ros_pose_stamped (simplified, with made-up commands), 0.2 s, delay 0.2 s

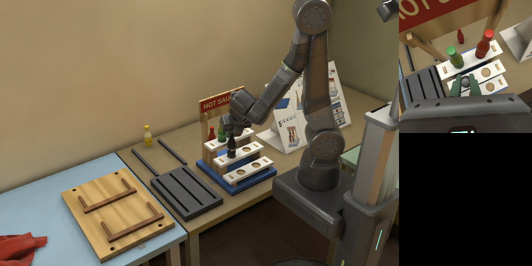R 368 161 1023, 47 -17 -86, -34 -94 0, 17. Base. Camera -660 986 1844, 71 -47 -53, -56 -83 -3
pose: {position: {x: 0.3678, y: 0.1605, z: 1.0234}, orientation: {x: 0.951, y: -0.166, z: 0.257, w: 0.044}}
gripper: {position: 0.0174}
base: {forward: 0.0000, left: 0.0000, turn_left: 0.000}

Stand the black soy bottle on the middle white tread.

pose: {position: {x: 0.3682, y: 0.1605, z: 1.0140}, orientation: {x: 0.951, y: -0.166, z: 0.257, w: 0.047}}
gripper: {position: 0.0005}
base: {forward: 0.0000, left: 0.0001, turn_left: 0.000}
